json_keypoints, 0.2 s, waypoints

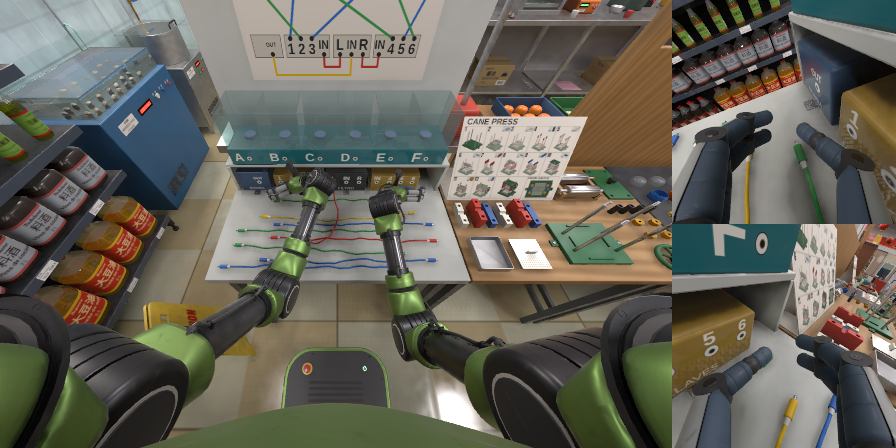R 672 -288 907, 45 -84 -32, -75 -54 37, 26, tips 0 -22 145, 12 21 147, -12 21 147. L 687 233 887, 7 91 -41, 90 -23 -37, 26, tips 0 22 146, 12 -21 147, -12 -21 147. Base. Head 0 55. Camera 106 -1 1503, 57 0 -82, 0 -100 0
{"right": {"points": [618.0, -188.1, 944.7, 689.1, -275.9, 898.2, 654.5, -301.0, 915.3], "thumb": [0.0, -22.0, 145.2], "index": [11.5, 21.2, 146.9], "middle": [-11.5, 21.2, 146.6]}, "left": {"points": [678.8, 123.5, 935.6, 707.4, 227.4, 878.0, 666.0, 238.1, 895.3], "thumb": [0.0, 22.5, 145.8], "index": [11.5, -20.8, 146.7], "middle": [-11.5, -20.8, 146.7]}, "base": [0.0, 0.0, 0.000], "head": [-0.002, 0.958]}

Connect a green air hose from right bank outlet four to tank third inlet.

{"right": {"points": [655.1, -208.7, 925.1, 708.4, -307.0, 875.7, 669.7, -325.8, 893.3], "thumb": [0.0, -22.8, 145.4], "index": [11.5, 21.3, 146.8], "middle": [-11.5, 21.6, 146.6]}, "left": {"points": [679.8, 122.2, 927.8, 708.5, 226.1, 870.2, 667.1, 236.8, 887.4], "thumb": [0.0, 22.7, 145.9], "index": [11.5, -20.7, 146.6], "middle": [-11.5, -20.8, 146.6]}}
